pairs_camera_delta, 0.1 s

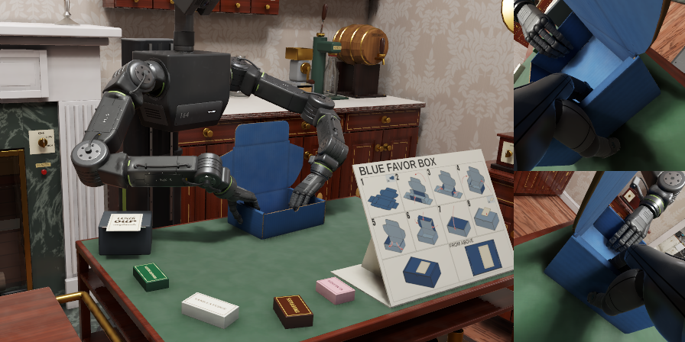R -39 130 1550, 9 92 37, 76 -30 57, 5, tips 13 33 103, 18 50 105, 3 51 104, -11 51 101, -23 52 92. L 133 121 1679, -2 96 27, 80 -15 58, 48, tips 12 -11 104, 18 -73 106, 3 -69 105, -11 -68 102, -23 -70 92. Base. Camera 556, 4 -97 -26

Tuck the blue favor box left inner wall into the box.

R: position x=+1 y=+7 z=+0 rotation rx=+3.8 ry=-1.6 rz=+6.4 grip=-5 thumb thumb_x=+1 thumb_y=+10 thumb_z=-4 index index_x=+0 index_y=-8 index_z=-3 middle middle_x=+0 middle_y=-4 middle_z=-2 ring ring_x=+1 ring_y=-2 ring_z=+0 little little_x=+1 little_y=-3 little_z=-1 | L: position x=+0 y=+8 z=+4 rotation rx=+0.9 ry=+0.3 rz=-0.8 grip=+1 thumb thumb_x=+0 thumb_y=+0 thumb_z=+0 index index_x=-1 index_y=+2 index_z=+0 middle middle_x=+0 middle_y=-4 middle_z=+2 ring ring_x=+0 ring_y=+0 ring_z=+0 little little_x=+0 little_y=+0 little_z=+0 | base forward=+0 left=+0 turn_left=+0.0
